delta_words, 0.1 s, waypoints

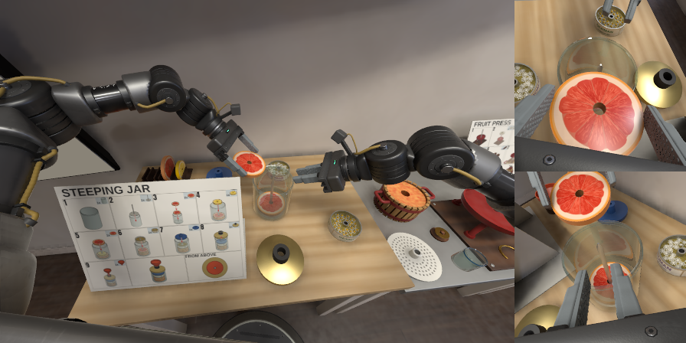R 122 377 357, -75 56 34, 41 0 91, 24. L -26 366 410, 67 71 -21, -31 1 -95, 97. Base. Head 5 45. Camera 579, 0 71 70, 100 0 0

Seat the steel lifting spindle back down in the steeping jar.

R right 0 tipaway 0 L right 70 down 16 near 19 tipnear 6 cw 6 tipright 13 close 3 B500500500 E499500
